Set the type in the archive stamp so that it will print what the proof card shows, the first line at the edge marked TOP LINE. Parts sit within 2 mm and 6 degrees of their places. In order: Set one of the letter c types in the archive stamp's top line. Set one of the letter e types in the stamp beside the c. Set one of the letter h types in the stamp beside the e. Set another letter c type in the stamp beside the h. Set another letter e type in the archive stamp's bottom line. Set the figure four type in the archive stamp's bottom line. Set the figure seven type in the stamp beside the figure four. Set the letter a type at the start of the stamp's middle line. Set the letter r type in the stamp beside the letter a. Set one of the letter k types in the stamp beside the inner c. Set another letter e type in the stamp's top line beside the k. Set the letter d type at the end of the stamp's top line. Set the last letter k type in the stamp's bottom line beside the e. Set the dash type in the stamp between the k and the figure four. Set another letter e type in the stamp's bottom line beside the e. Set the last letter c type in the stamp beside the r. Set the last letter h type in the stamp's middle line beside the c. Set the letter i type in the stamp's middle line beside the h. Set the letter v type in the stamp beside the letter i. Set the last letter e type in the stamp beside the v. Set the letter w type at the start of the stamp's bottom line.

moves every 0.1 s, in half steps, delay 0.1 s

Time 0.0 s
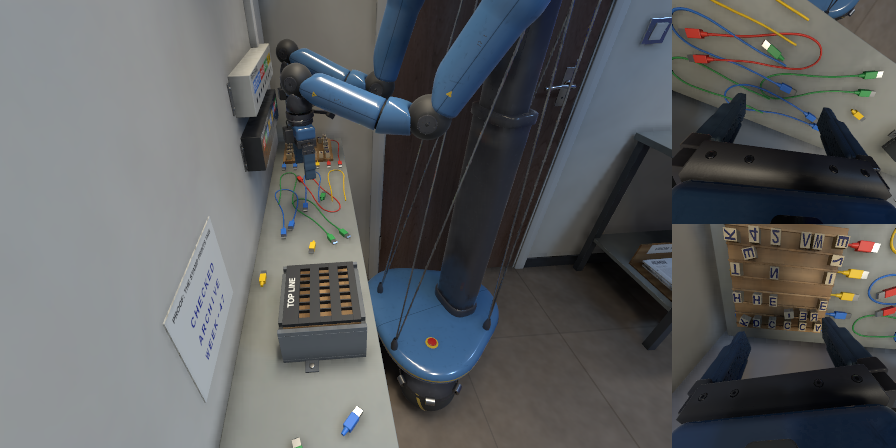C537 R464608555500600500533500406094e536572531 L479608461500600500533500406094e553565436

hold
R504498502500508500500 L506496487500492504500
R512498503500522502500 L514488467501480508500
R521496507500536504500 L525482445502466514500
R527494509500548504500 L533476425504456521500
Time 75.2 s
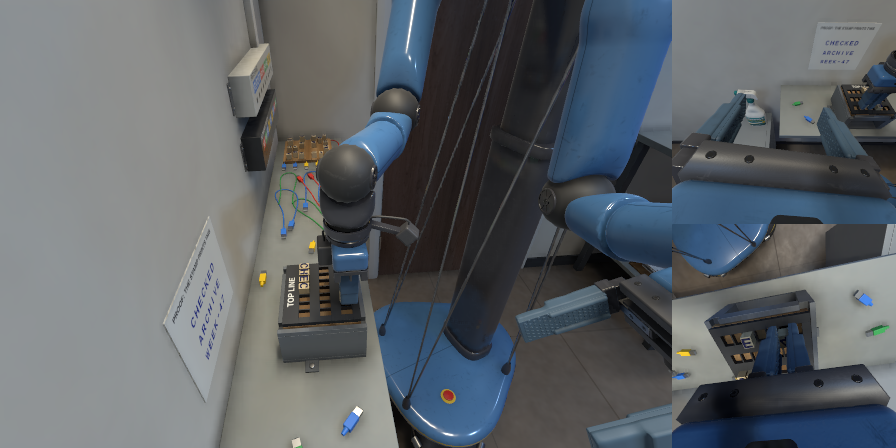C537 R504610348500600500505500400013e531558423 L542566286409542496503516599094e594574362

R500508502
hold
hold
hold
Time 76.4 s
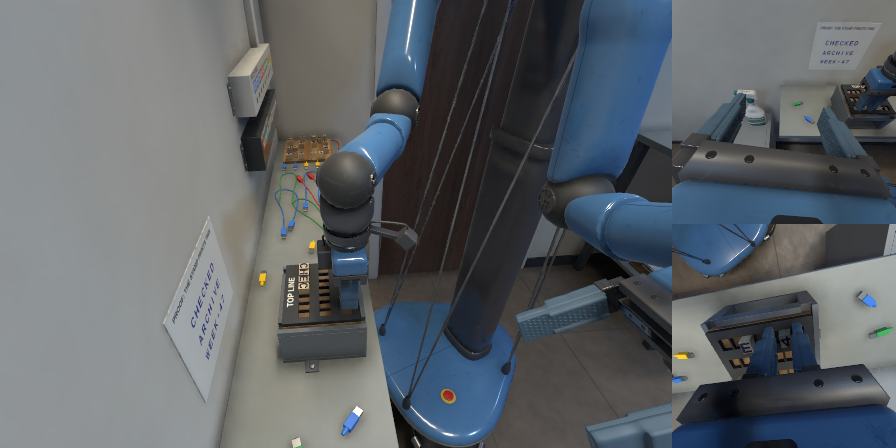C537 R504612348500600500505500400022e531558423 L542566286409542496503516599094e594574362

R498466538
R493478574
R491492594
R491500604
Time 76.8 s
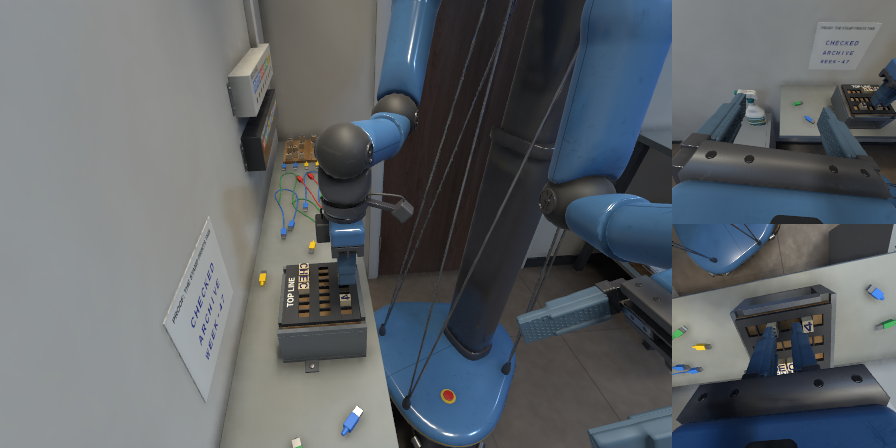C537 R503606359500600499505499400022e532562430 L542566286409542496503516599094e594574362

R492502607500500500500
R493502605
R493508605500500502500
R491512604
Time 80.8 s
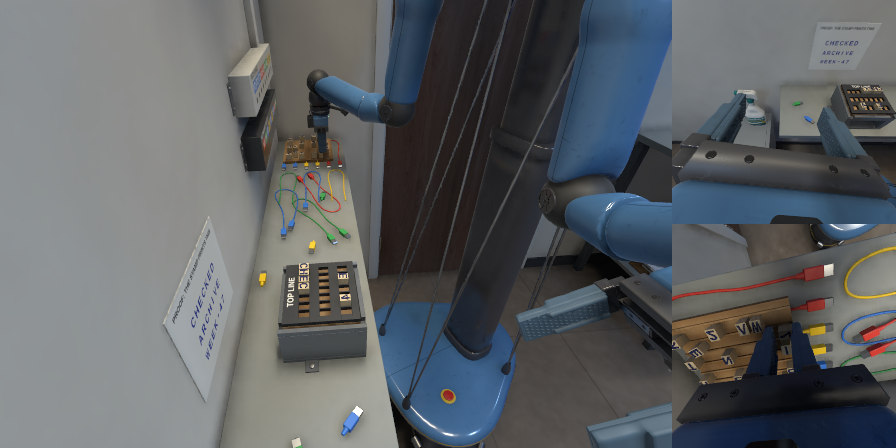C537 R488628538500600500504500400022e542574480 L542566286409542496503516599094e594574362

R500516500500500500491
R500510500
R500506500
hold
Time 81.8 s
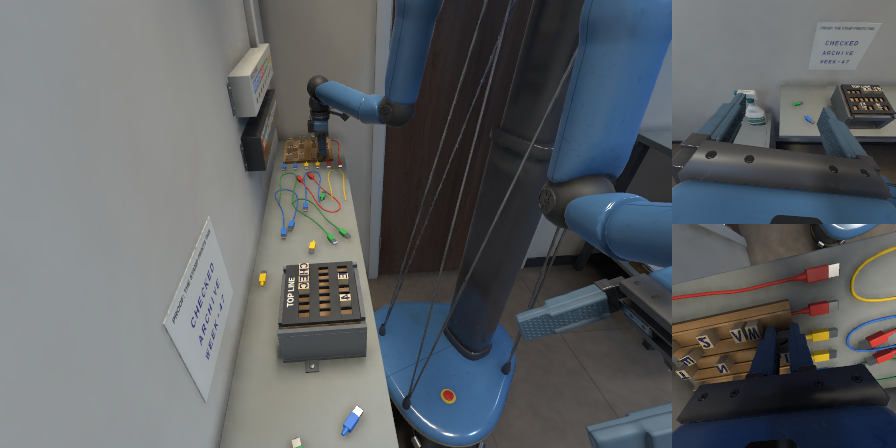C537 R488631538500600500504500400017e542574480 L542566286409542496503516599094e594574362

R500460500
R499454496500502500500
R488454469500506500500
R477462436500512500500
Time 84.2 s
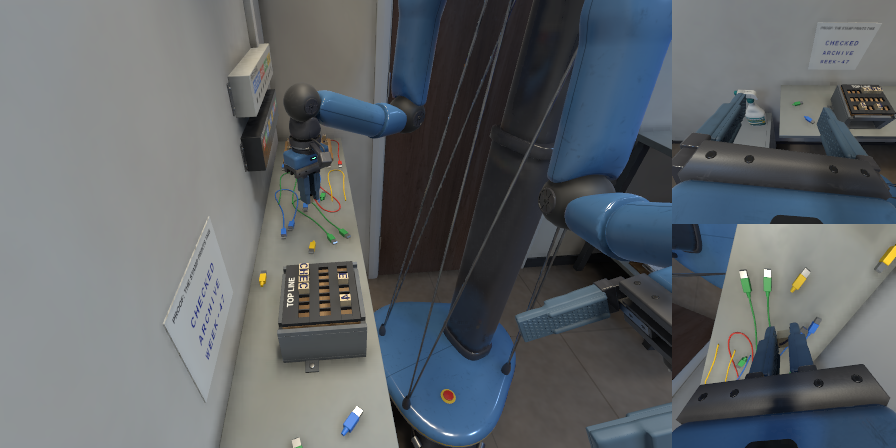C537 R485610424499600500422500437017e547574470 L542566286409542496503516599094e594574362

R558496408496526501500
R554492405496526501500
R539486402496524499500
R523480397496524499500
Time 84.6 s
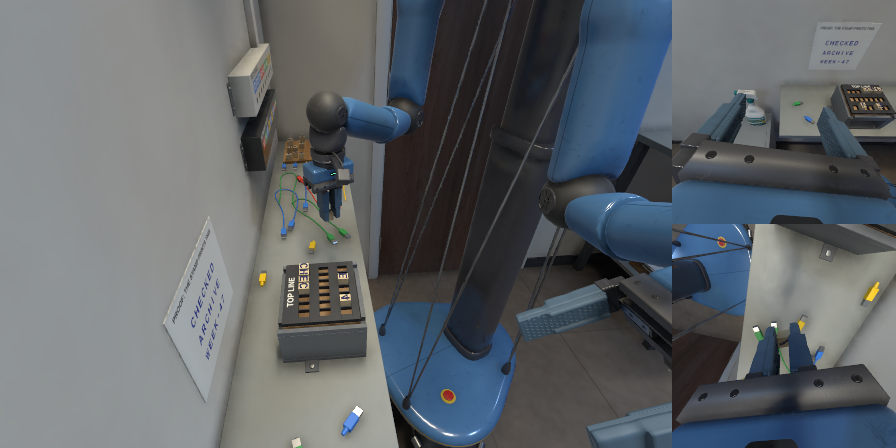C537 R497608403498600499412498453017e545574466 L542566286409542496503516599094e594574362

R512480392496526499500
R508484391498526498500
R508492393501524496500
R508496393500524498500
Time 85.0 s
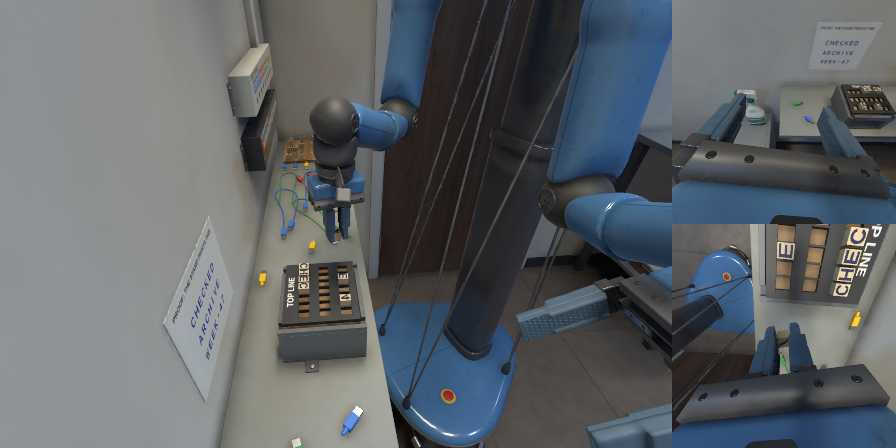C537 R500605380499600498404498471017e537571450 L542566286409542496503516599094e594574362

R508498393500524498500
R510498394500524498500
R509500400500520500500
R507502409500516500500
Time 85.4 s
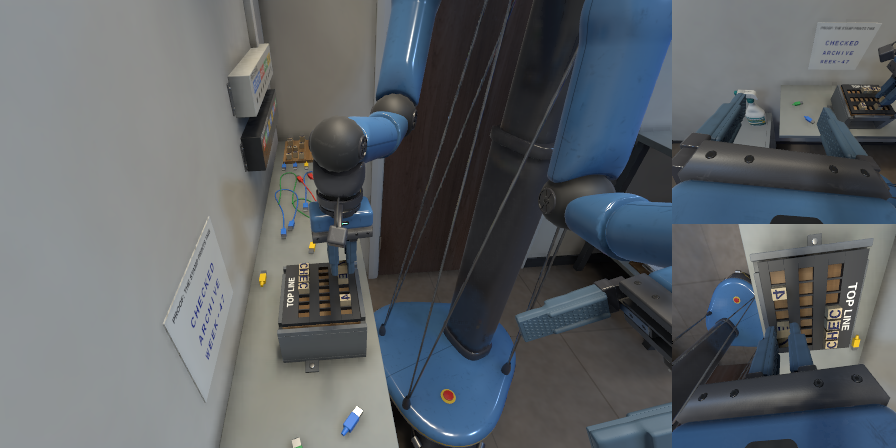C537 R502605356500600500401500489017e532563431 L542566286409542496503516599094e594574362

R504506431
R502508453
R501504478
R499500494
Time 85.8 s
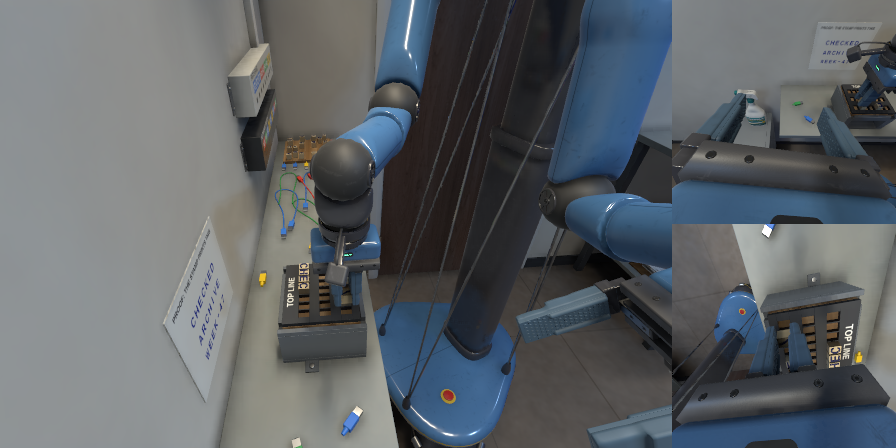C537 R503606342500600500400500495017e530554418 L542566286409542496503516599094e594574362

hold
R500500502
R500502502
R500512500
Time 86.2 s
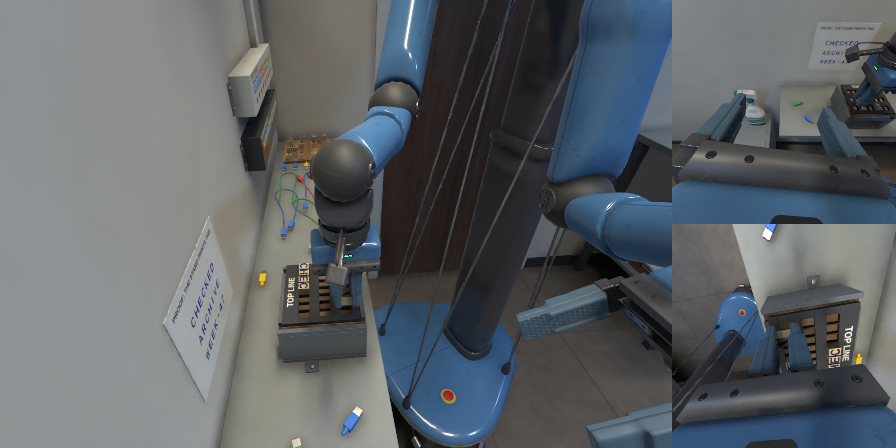C537 R503606342500600500400500494017e530553417 L542566286409542496503516599094e594574362

R498522500
R500522500
R500516500
R500512502500502500500
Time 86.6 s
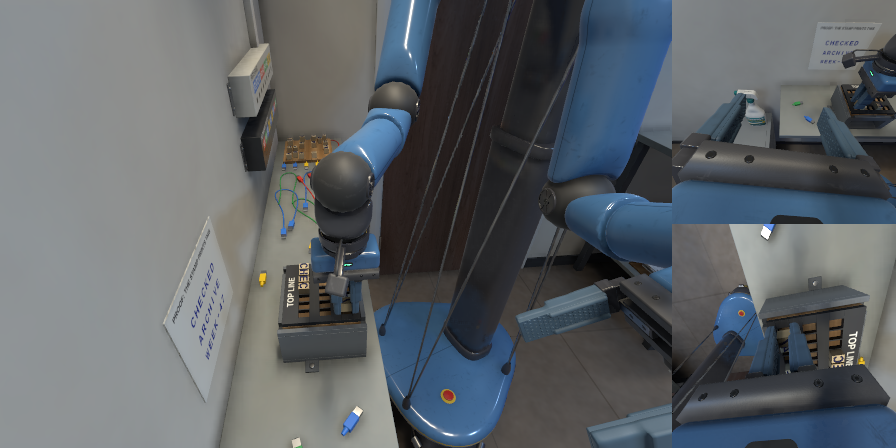C537 R503610342500600500400500494017e530553417 L542566286409542496503516599094e594574362

R500510502
R500508500
hold
hold
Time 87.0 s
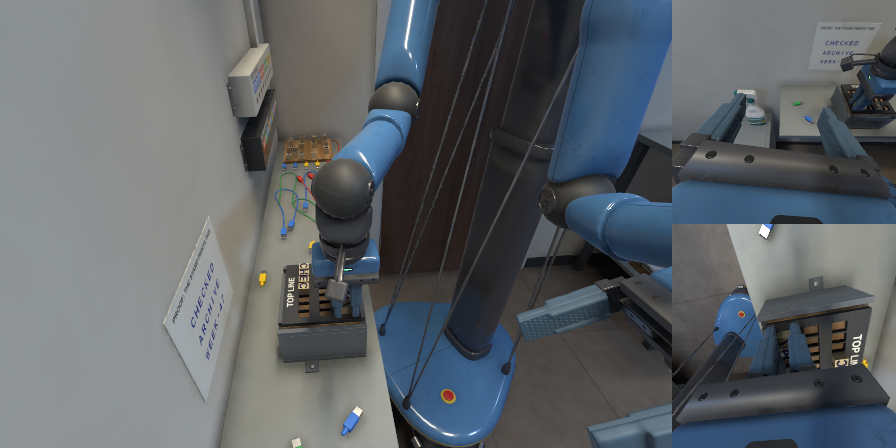C537 R503612342500600500400500495017e530553417 L542566286409542496503516599094e594574362

hold
hold
hold
R500498500
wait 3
R500502500
R500506502500500500510
R500504502500500500509
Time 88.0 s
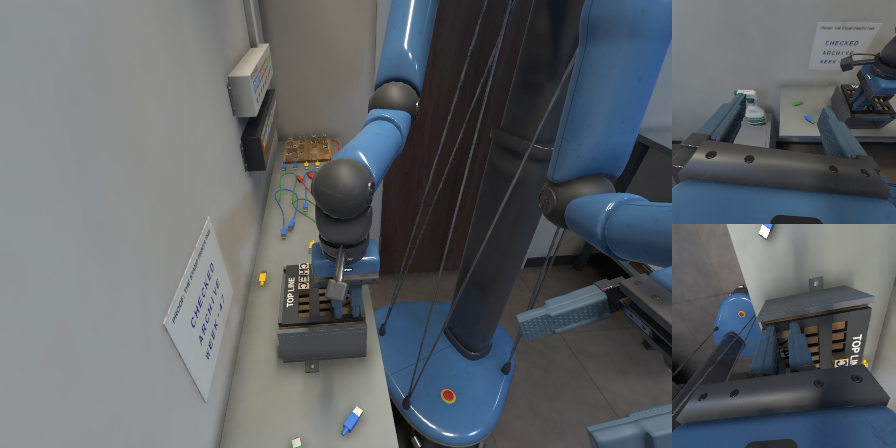C537 R503612342500600500400500495017e530553417 L542566286409542496503516599094e594574362

hold
hold
R500496500
R502478500
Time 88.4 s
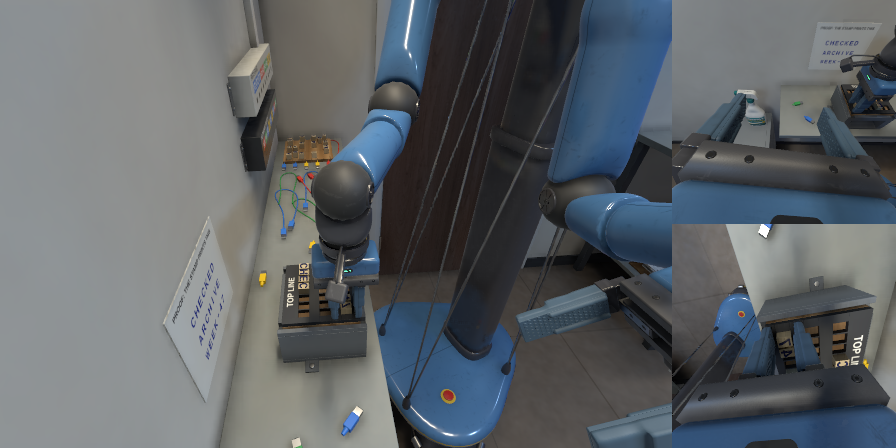C537 R502613342500600500400500495027e530553417 L542566286409542496503516599094e594574362

R500462508500498500500
R492466537500494502500
R481478572498490502500
R477490593496482501500
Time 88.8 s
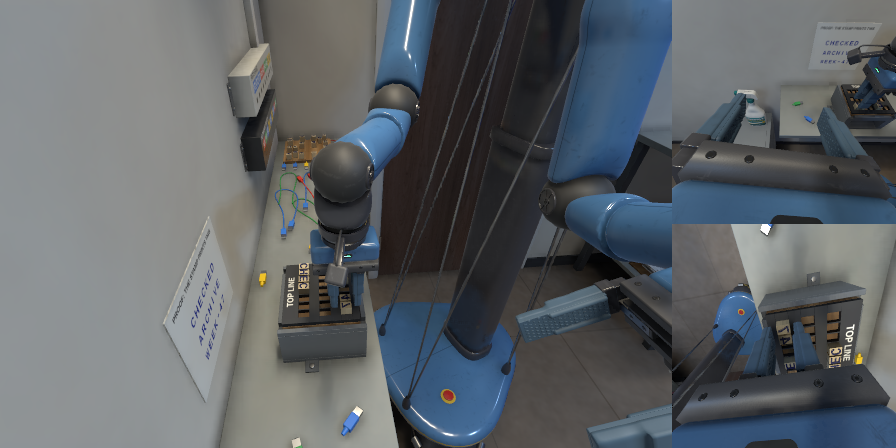C537 R502607345500600500400500493026e530556420 L542566286409542496503516599094e594574362

R477498603496476501500
R476502607498474502500
R474504607498472502500
R474504605498472502500
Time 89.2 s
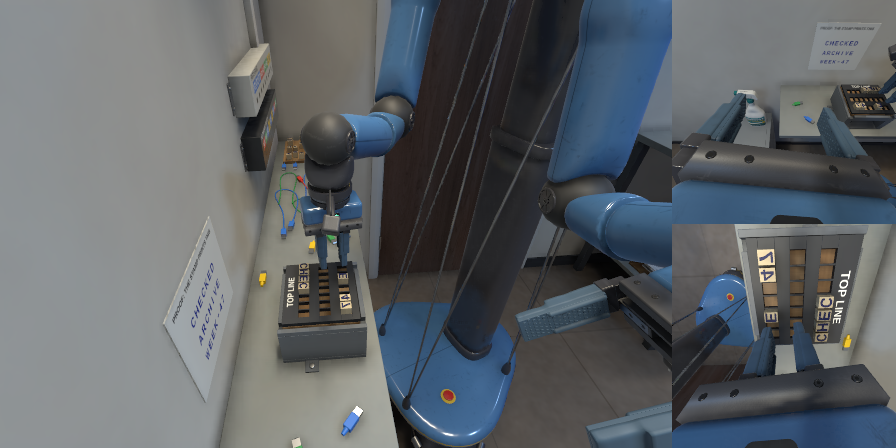C537 R497606367499600496403498477026e532566439 L542566286409542496503516599094e594574362

R476506605497472504500
R476508605495472503500
R474510605495474503500
R474512605497474504500
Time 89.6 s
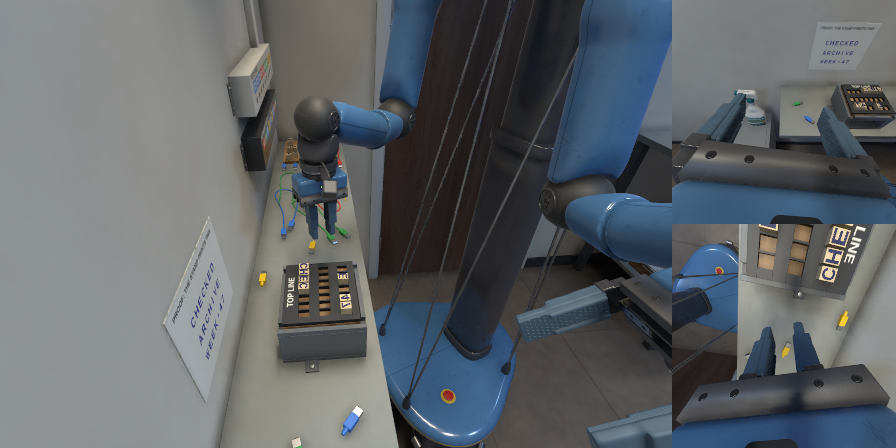C537 R491607390498600492410495457026e538572456 L542566286409542496503516599094e594574362

R475512603497474504500
R473510603497472505500
R473508603497472505500
R472508605499474506500
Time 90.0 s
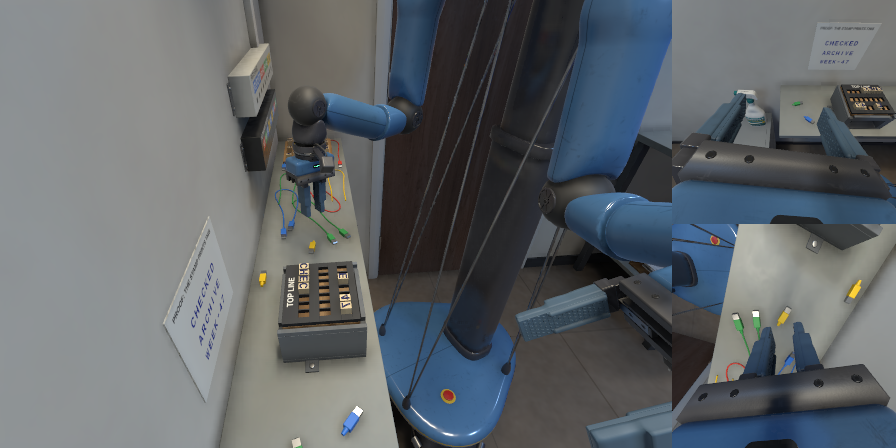C537 R485609413497599488421491440026e546574469 L542566286409542496503516599094e594574362

R474508605499474506500
R476510605497474505500
R480510604497474505500
R484510605499474506500
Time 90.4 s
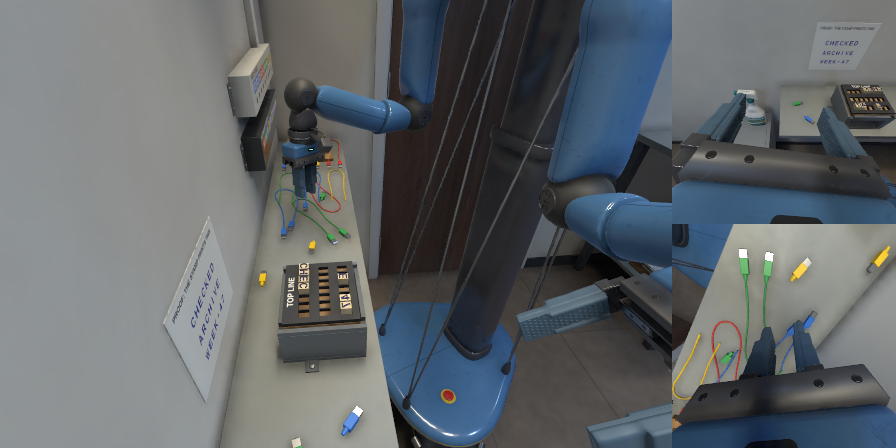C537 R480611437496599485435486425026e554574474 L542566286409542496503516599094e594574362

R488510606499472506500
R490510606499472506500
R492510607499474506500
R494510609498474508500
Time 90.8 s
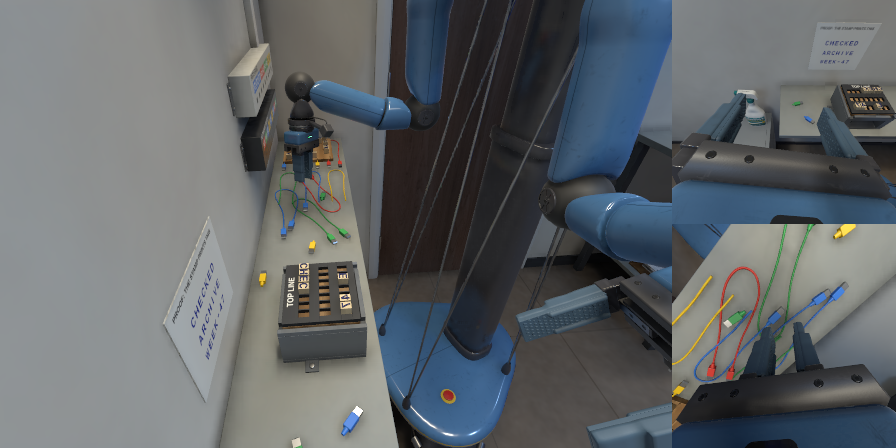C537 R477613460496598481453481414026e557574472 L542566286409542496503516599094e594574362

R494510609498474508500
R494512609499474506500
R492512609499474506500
R492510607498474508500
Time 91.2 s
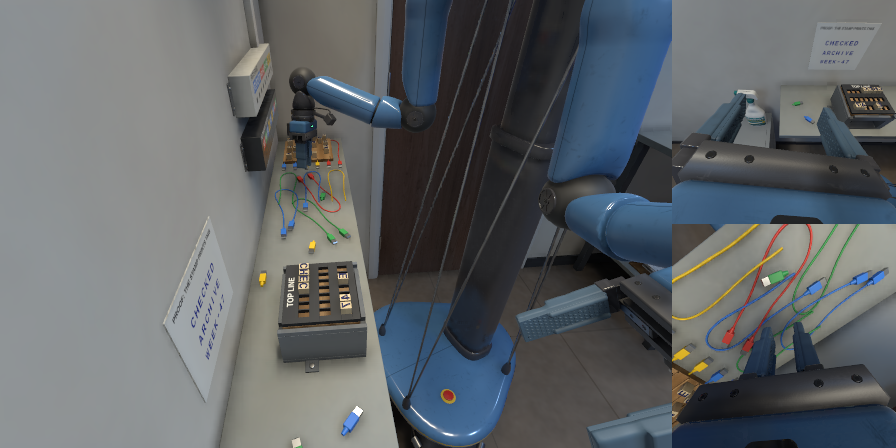C537 R476615484494597477472477407026e553574471 L542566286409542496503516599094e594574362

R492510609498474508500
R494510609498474508500
R494510609498476508500
R494510609499478506500
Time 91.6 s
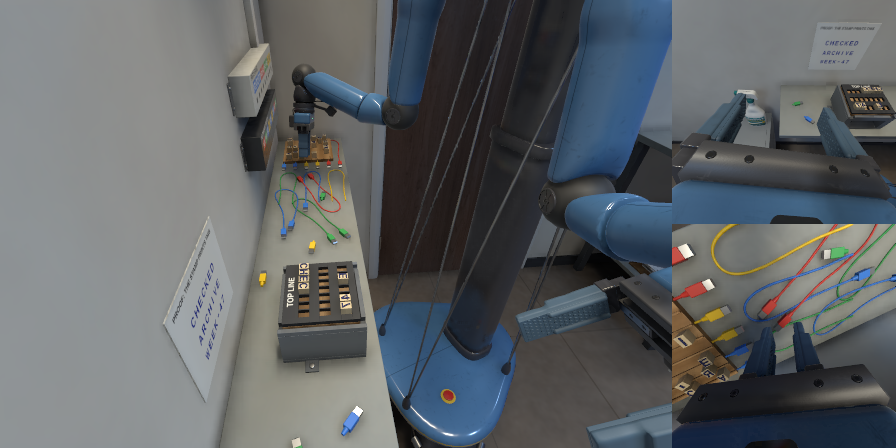C537 R474617507493596474493473404026e543574477 L542566286409542496503516599094e594574362

R490508608499484504500
R475508603502492502500
R457508591
R432510562
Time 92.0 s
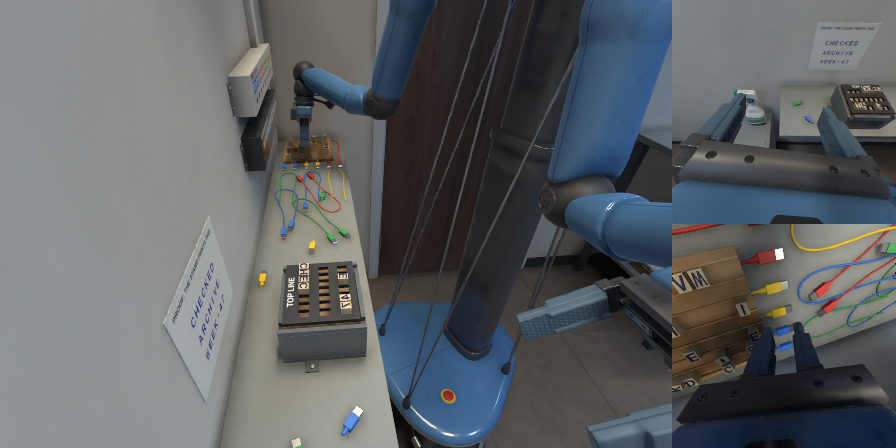C537 R472620530493596471506472404026e532571490 L542566286409542496503516599094e594574362

R420512532
R437522509
R464528499
R485520495
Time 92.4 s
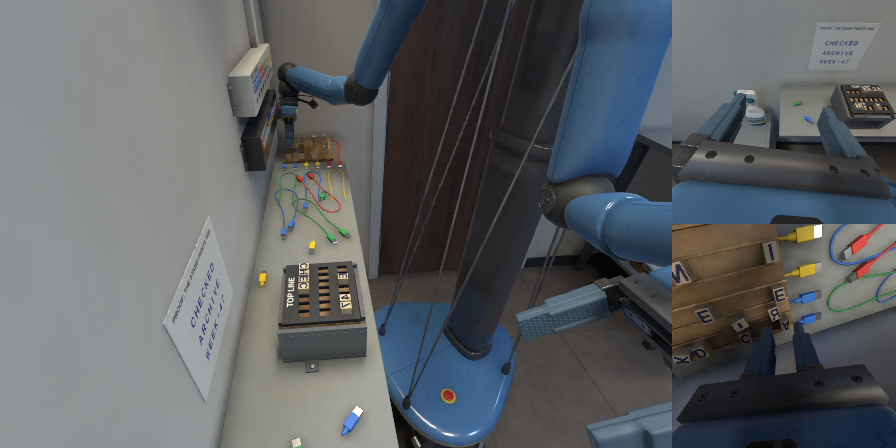C537 R457623539493596472506472404026e519564501 L542566286409542496503516599094e594574362

hold
hold
hold
R498512498
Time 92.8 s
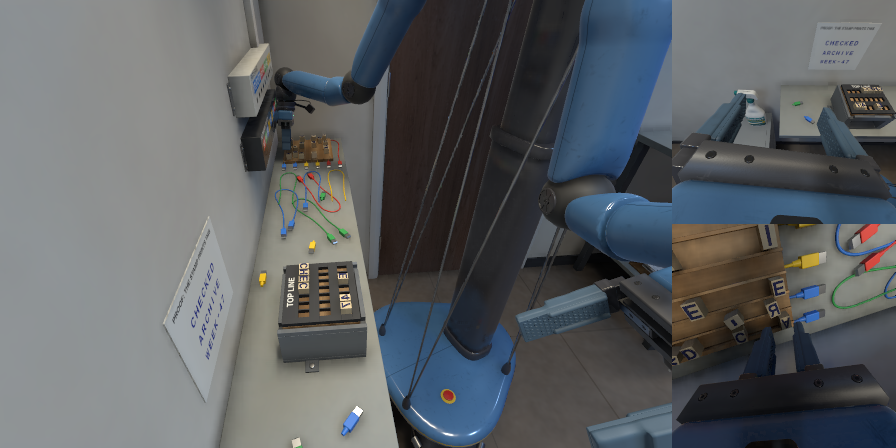C537 R455626539493596472506473404026e518564501 L542566286409542496503516599094e594574362

R499524494
R500522492
R501516494500500500483
R500510498
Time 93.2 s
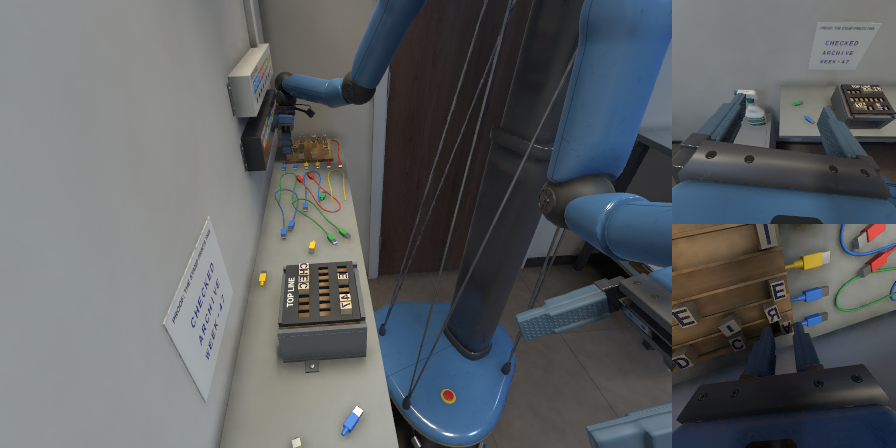C537 R455630538493596472506473404026e518564501 L542566286409542496503516599094e594574362

R500506498
hold
hold
hold
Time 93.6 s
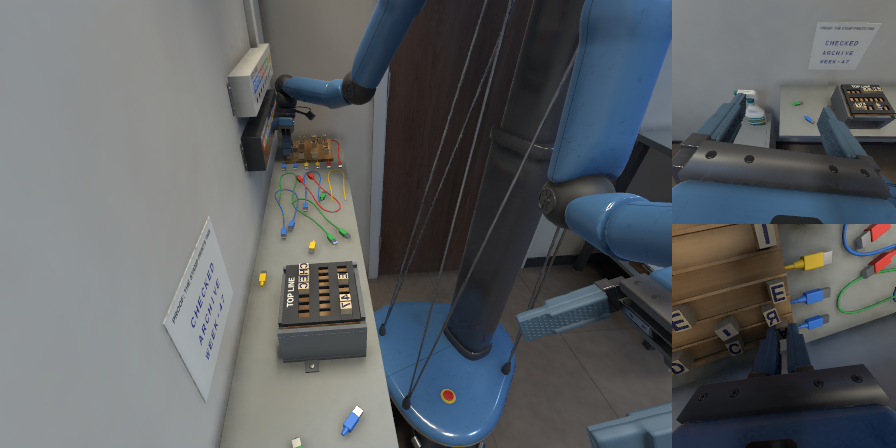C537 R455631537493596472506473404013e518564501 L542566286409542496503516599094e594574362

hold
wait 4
R501490504
R500476508
R500462510
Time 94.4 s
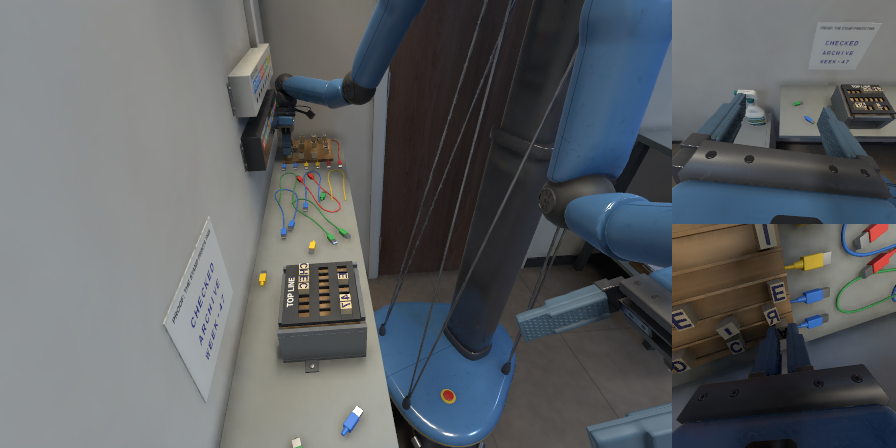C537 R455629538493596472506473404013e518564501 L542566286409542496503516599094e594574362

R504454511
R532458505
R563466493
R580478470
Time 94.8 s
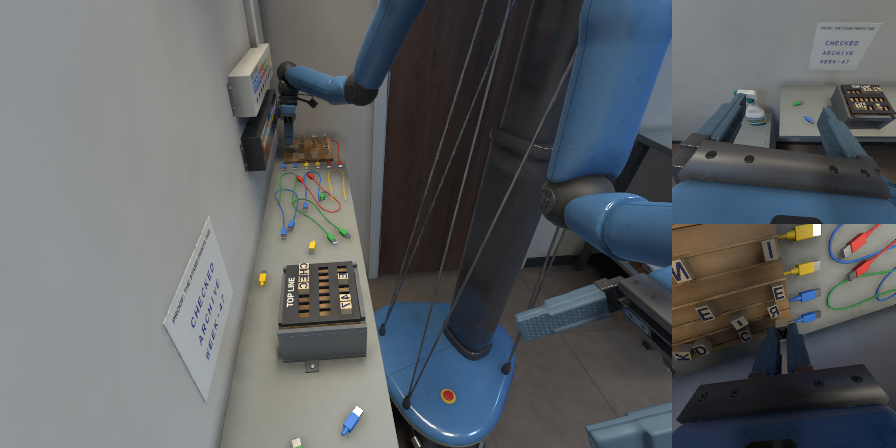C537 R460621539493596472506473404013e520565500 L542566286409542496503516599094e594574362

R576488446
R551492421
R523492401
R508492393502498498500
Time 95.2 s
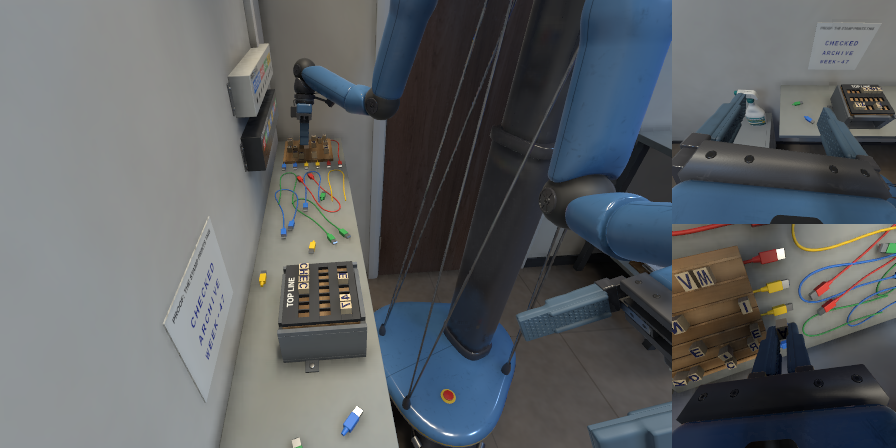C537 R473617526493596473505473404013e533571488 L542566286409542496503516599094e594574362

R505492395504500501500
R505492397504500501500
R505492397502500500500
R505490395502500500500
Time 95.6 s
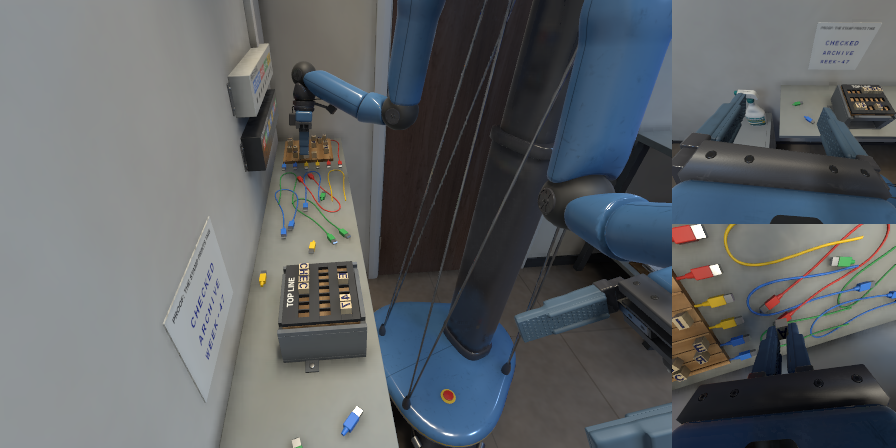C537 R474615502493597476506477403013e544574476 L542566286409542496503516599094e594574362

R505490395504500501500
R505490395504500501500
R505492395502500500500
R505492397502500500500
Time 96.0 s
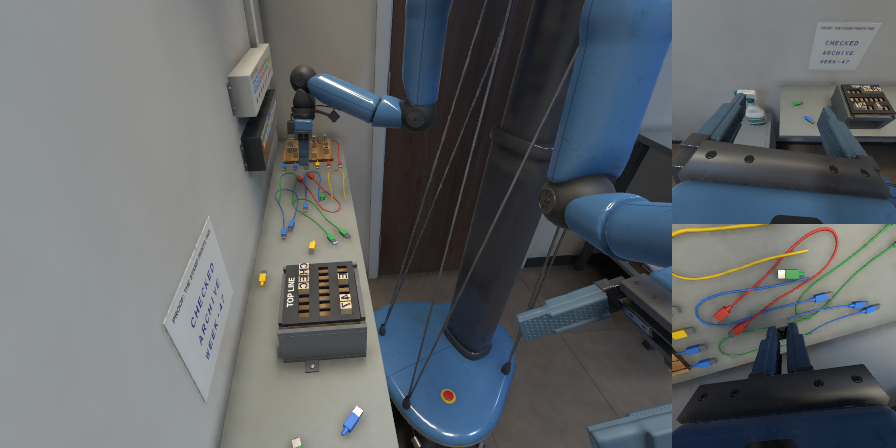C537 R476613479493598480506480402013e554574471 L542566286409542496503516599094e594574362

R503490396502500500500
R505490395502500500500
R505492395504500501500
R503492395
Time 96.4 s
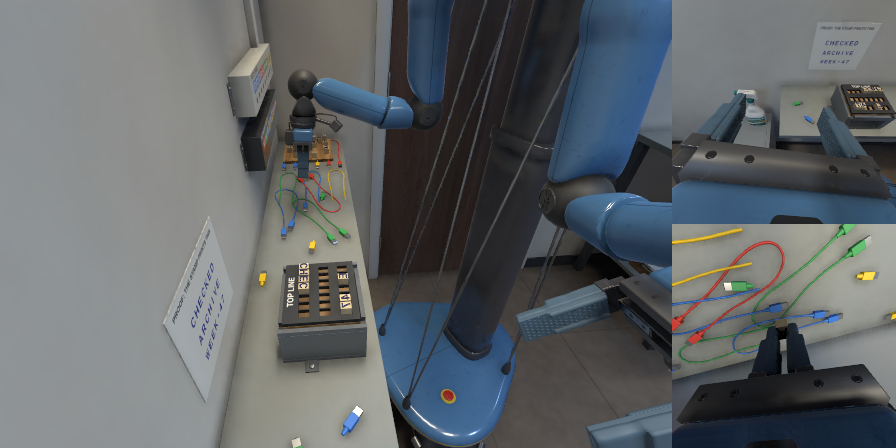C537 R477611456492598483506484402013e559574472 L542566286409542496503516599094e594574362

R504494393502500500500
R506496393504500499500
R508496393
R511496396502500500500
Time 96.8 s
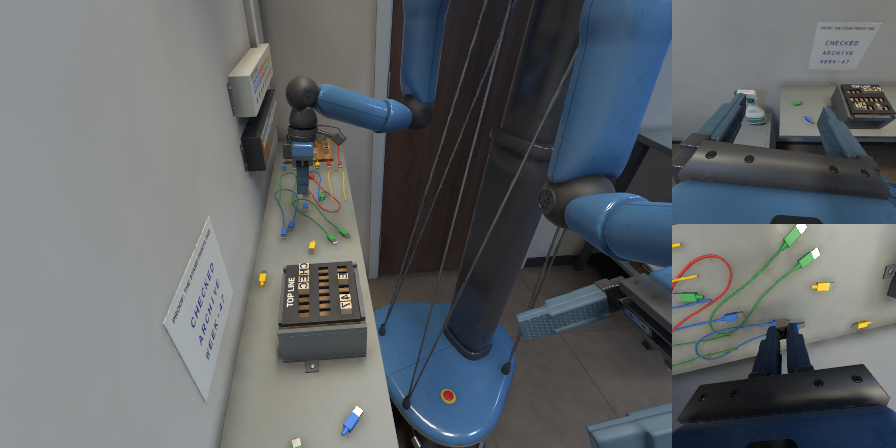C537 R479610433492599487505487401013e554574474 L542566286409542496503516599094e594574362

R514496395504500501500
R516494395504500501500
R520490396504500499500
R520486396
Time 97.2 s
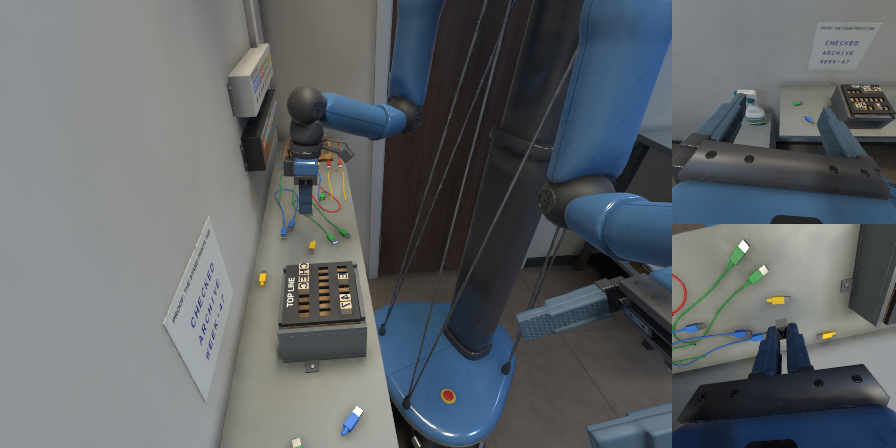C537 R482609410492599490505491401013e545574468 L542566286409542496503516599094e594574362

R519482398502500500500
R521482398504500501500
R521484398504500499500
R520492404502500498500
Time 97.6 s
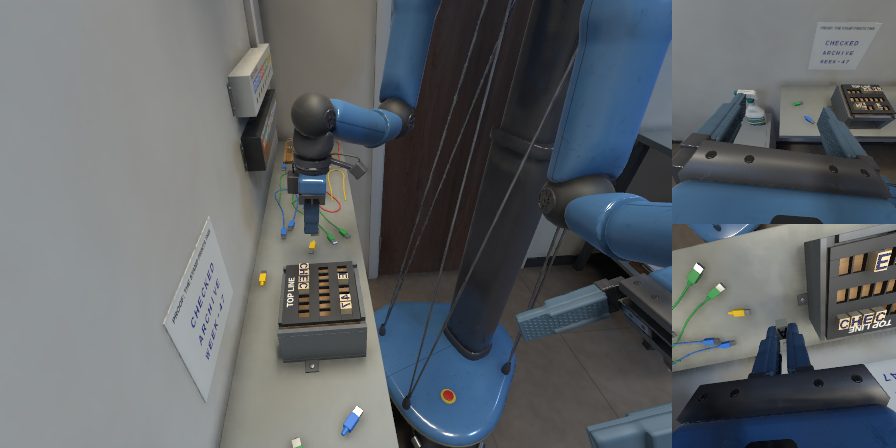C537 R487605387491599494505494400013e537572455 L542566286409542496503516599094e594574362

R516500413502500500500
R512504433
R509506455
R506506479
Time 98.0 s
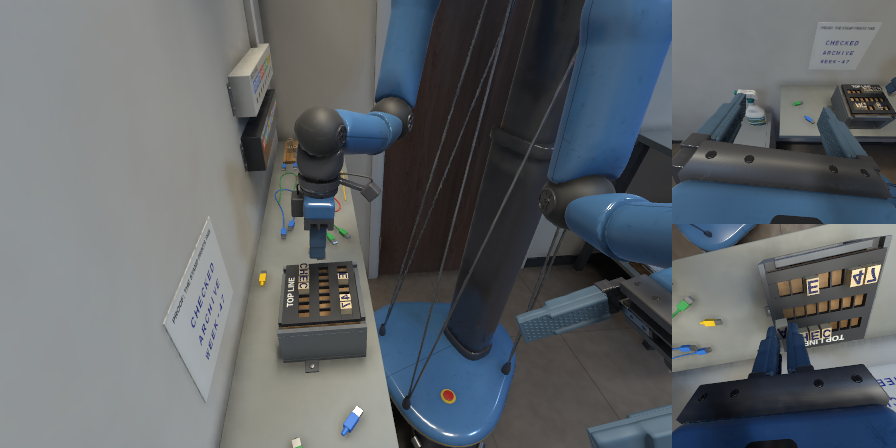C537 R490605370491600496505496400013e532567441 L542566286409542496503516599094e594574362

hold
hold
hold
hold
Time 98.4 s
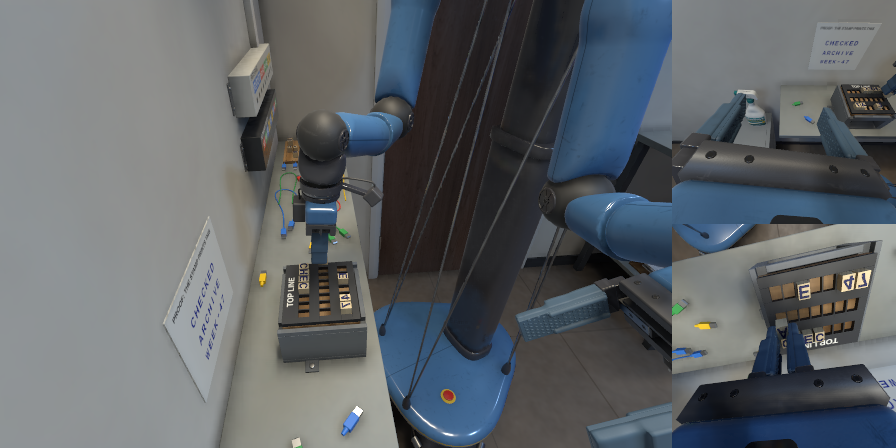C537 R491606368491600495505495400013e532567440 L542566286409542496503516599094e594574362

hold
R500512500
R500522500
R500520502
R500516502
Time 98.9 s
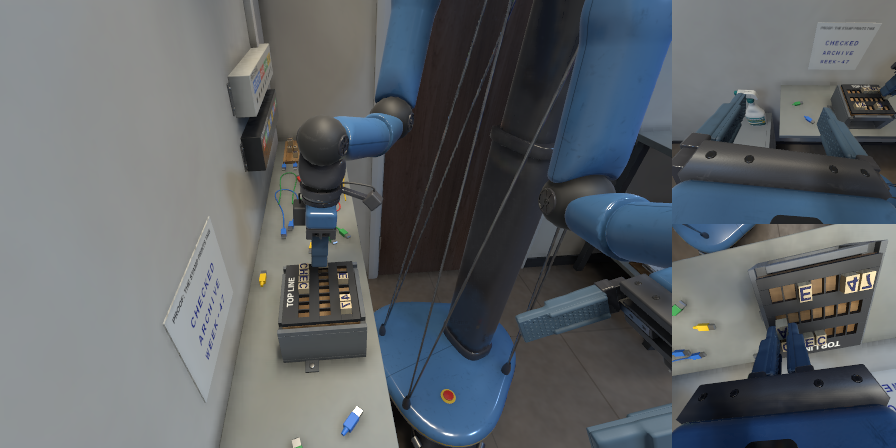C537 R491608368492600495505496400013e532567440 L542566286409542496503516599094e594574362

R500514500
R500510498
R500506500
hold
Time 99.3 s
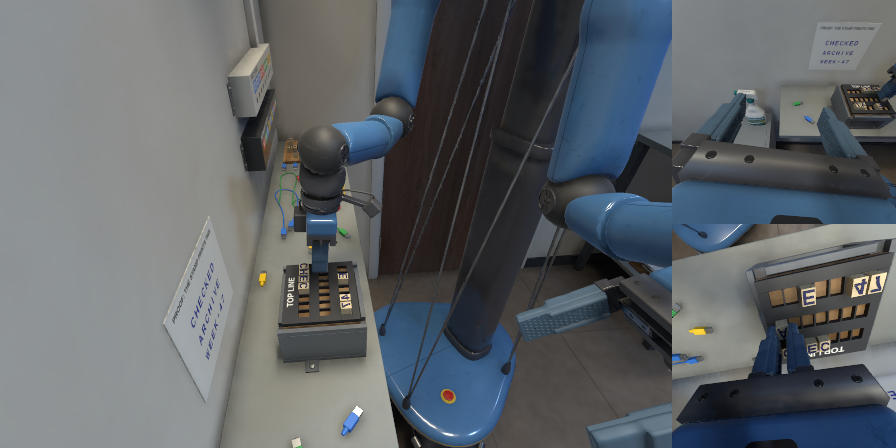C537 R491612368492600495505495400013e533567441 L542566286409542496503516599094e594574362

hold
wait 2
R500502500
R500504500500500500510
R500504500500500500508
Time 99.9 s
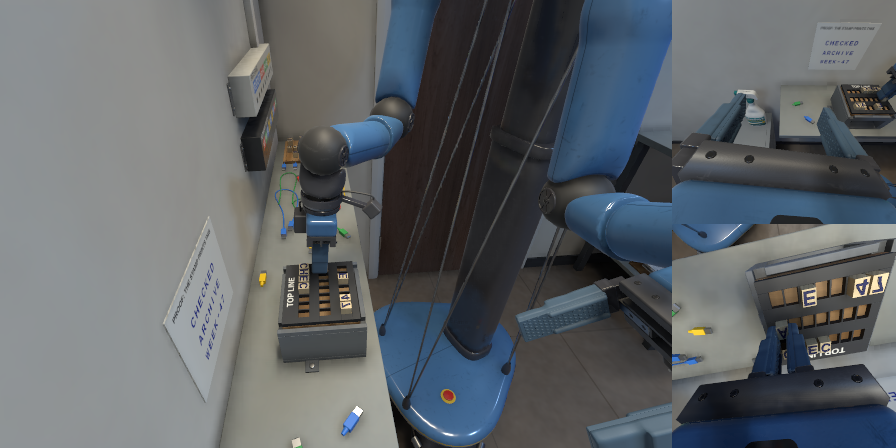C537 R491612368492600495505495400013e533567441 L542566286409542496503516599094e594574362

hold
hold
R500496500
R500478502
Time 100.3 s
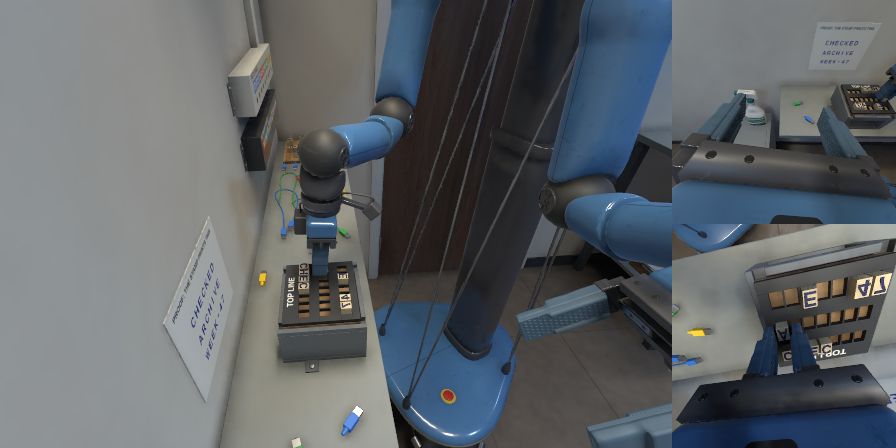C537 R491613368492600495505496400021e533567441 L542566286409542496503516599094e594574362

R498462510500498500509
R493468542500494500500
R488484575500488500500
R484496599502478500500
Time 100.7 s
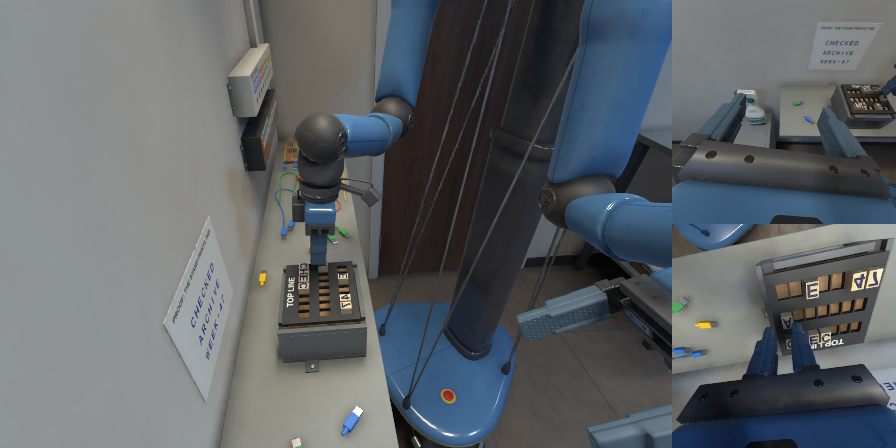C537 R490607372492599495507495400028e533568443 L542566286409542496503516599094e594574362

R484504607502472498500
R484510609502470498500
R482512607502468500500
R482512607504468501500
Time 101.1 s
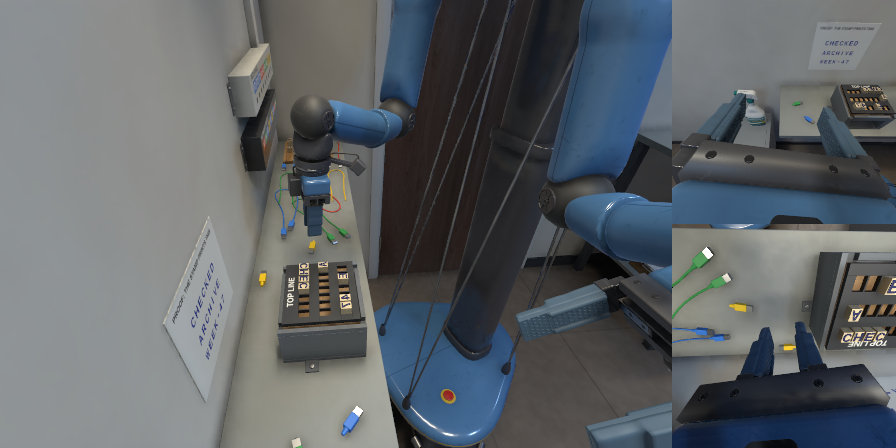C537 R486607395493600494527496404030e538573458 L542566286409542496503516599094e594574362

R484510607504468501500
R484510609502468500500
R482510609502468500500
R482510609502468500500
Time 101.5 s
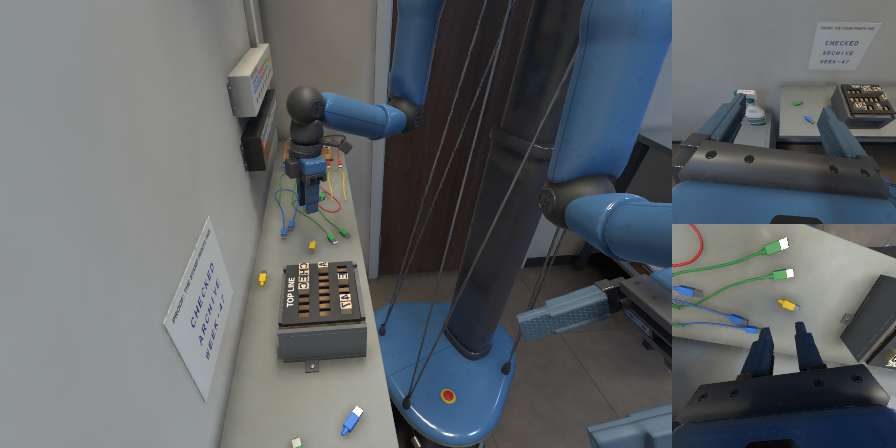C537 R482610419495600493550497413030e546574470 L542566286409542496503516599094e594574362

R482510609502468500500
R484510607504468501500
R486510607504468501500
R489510610502468500500
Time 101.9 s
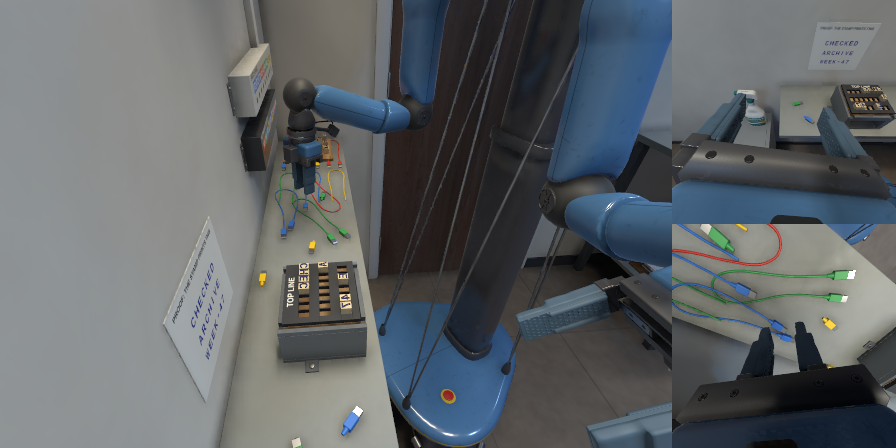C537 R479612443496600493570497428030e553574473 L542566286409542496503516599094e594574362

R493510611502468500500
R493510611502468502500
R493510611502468502500
R494510609502468500500
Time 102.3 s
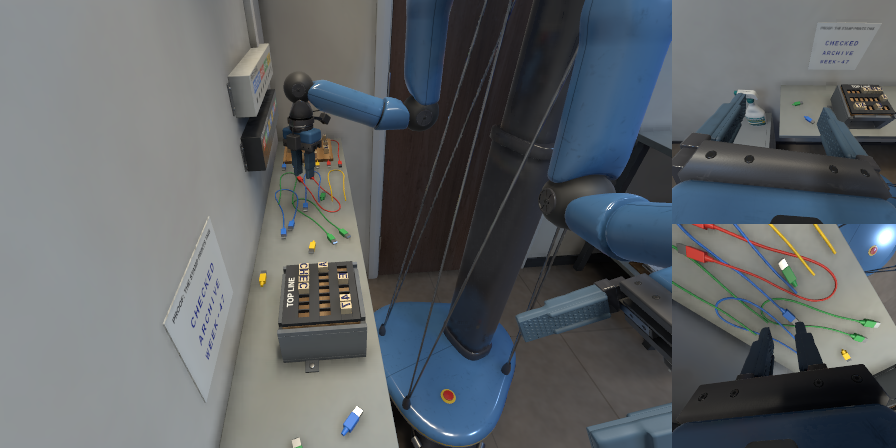C537 R477614467497600492585498448030e556574472 L542566286409542496503516599094e594574362

R494510609502468500500
R493510611502468500500
R491512613502468500500
R491512611502468500500
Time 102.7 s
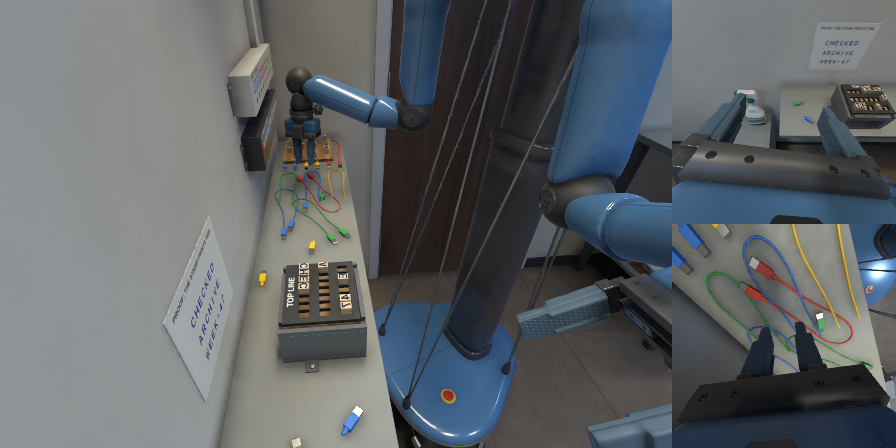C537 R476616491499600491595499470030e551574472 L542566286409542496503516599094e594574362

R493510611502468500500
R493508613502468500500
R493510613502468500500
R491510611502468502500
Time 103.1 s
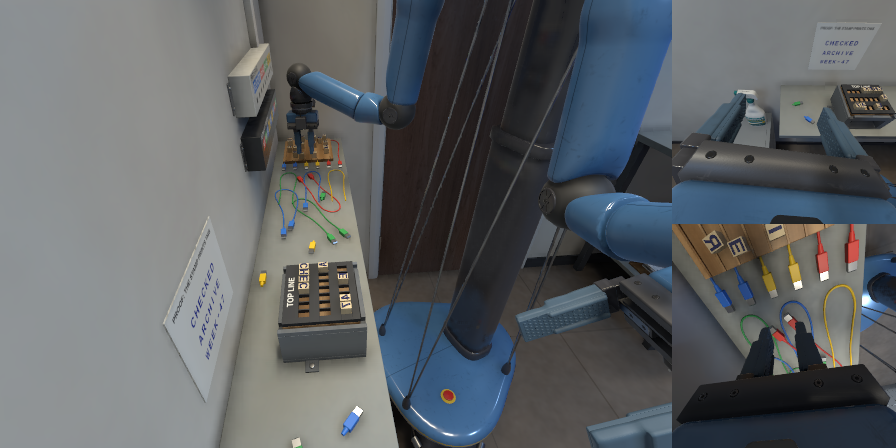C537 R475618515500600491600499495030e541574478 L542566286409542496503516599094e594574362

R482510607502470502500
R457510587502478500500
R438512563500486500500
R448524536
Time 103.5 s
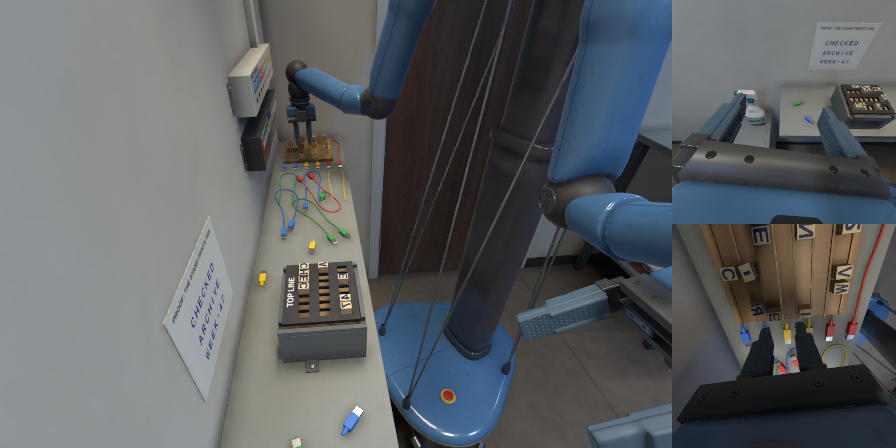C537 R470621537501600491599500516030e529570490 L542566286409542496503516599094e594574362

R469532514502498500500
R487522501
hold
R500500500
